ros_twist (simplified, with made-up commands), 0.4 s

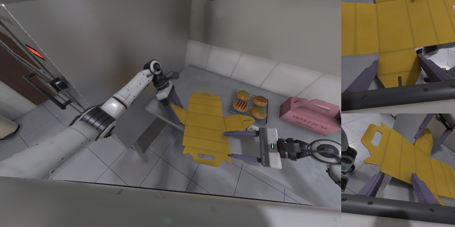R 353 -220 50, 27 74 -62, 96 -13 27, 75. L 514 -9 36, -26 -50 -82, -96 13 23, 111. Base. Camera 144 6 524, 60 5 -80, 8 -100 0

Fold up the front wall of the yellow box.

right_twist: {linear: {x: 0.000, y: 0.002, z: -0.031}, angular: {x: 0.07, y: 0.56, z: 0.00}}
right_gripper: {position: 0.075}
left_twist: {linear: {x: -0.016, y: 0.002, z: -0.027}, angular: {x: -0.07, y: -0.49, z: 0.01}}
left_gripper: {position: 0.108}
cmd_vel: {linear: {x: 0.000, y: 0.000}, angular: {z: 0.000}}
